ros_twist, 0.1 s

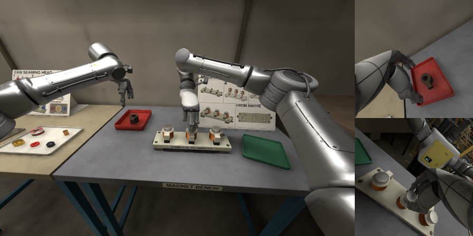R 576 -171 107, 0 0 -100, -99 16 0, 29, tips 14 25 134, 26 71 136, 7 69 135, -11 47 60. L 796 109 160, 0 0 -100, -99 14 0, 89, tips 10 2 134, 26 -104 135, 7 -104 135, -11 -44 71. Camera 146 -19 389, 86 -18 -48, -20 -98 0

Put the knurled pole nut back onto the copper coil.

right_twist: {linear: {x: -0.007, y: -0.001, z: -0.017}, angular: {x: 0.00, y: 0.00, z: 0.00}}
right_gripper: {position: 0.014}
right_thumb: {thumb_x: 0.000, thumb_y: 0.000, thumb_z: 0.000}
right_index: {index_x: 0.000, index_y: 0.000, index_z: 0.000}
right_middle: {middle_x: 0.000, middle_y: 0.000, middle_z: 0.000}
right_ring: {ring_x: 0.000, ring_y: 0.000, ring_z: 0.000}
left_twist: {linear: {x: 0.000, y: 0.000, z: 0.000}, angular: {x: 0.00, y: 0.00, z: 0.00}}
left_gripper: {position: 0.089}
left_thumb: {thumb_x: 0.000, thumb_y: 0.000, thumb_z: 0.000}
left_index: {index_x: 0.000, index_y: 0.000, index_z: 0.000}
left_middle: {middle_x: 0.000, middle_y: 0.000, middle_z: 0.000}
left_ring: {ring_x: 0.000, ring_y: 0.000, ring_z: 0.000}
